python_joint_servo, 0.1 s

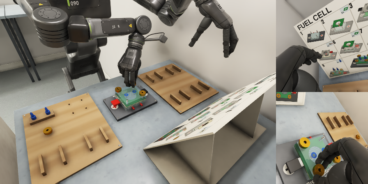R joints 73 -3 -92 81 48 -114 136, 448 36 62, 0 1 -100, 56 -83 0, 18, tips 14 30 124, 24 63 125, 6 62 126, -10 43 56, -22 42 51. L joints 66 23 -37 82 25 -100 44, 619 225 235, 0 -1 -100, -94 -33 0, 96, tips 15 12 123, 21 -106 124, 4 -106 125, -13 -107 122, -28 -105 102. Torso joints 356. Base. Camera 889 -249 446, -63 45 -64, 56 83 3
right.servo_j([1.283, -0.050, -1.603, 1.405, 0.844, -1.986, 2.367])
right.gripper.move(0.018)
right.move_thumb(0.014, 0.030, 0.124)
right.move_index(0.024, 0.063, 0.125)
right.move_middle(0.006, 0.062, 0.126)
right.move_ring(-0.010, 0.043, 0.056)
right.move_little(-0.022, 0.042, 0.051)
left.servo_j([1.157, 0.408, -0.645, 1.426, 0.442, -1.750, 0.768])
left.gripper.move(0.096)
left.move_thumb(0.015, 0.012, 0.123)
left.move_index(0.021, -0.106, 0.124)
left.move_middle(0.004, -0.106, 0.125)
left.move_ring(-0.013, -0.107, 0.122)
left.move_little(-0.028, -0.105, 0.102)
torso.move(0.356)
base.move(0.000, 0.000, 0.000)

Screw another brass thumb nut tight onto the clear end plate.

right.servo_j([1.346, 0.009, -1.684, 1.521, 0.854, -1.864, 2.268])
right.gripper.move(0.020)
right.move_thumb(0.014, 0.028, 0.124)
right.move_index(0.024, 0.064, 0.125)
right.move_middle(0.006, 0.063, 0.126)
right.move_little(-0.021, 0.041, 0.052)
left.servo_j([1.158, 0.407, -0.645, 1.424, 0.442, -1.750, 0.768])
left.move_ring(-0.013, -0.106, 0.122)
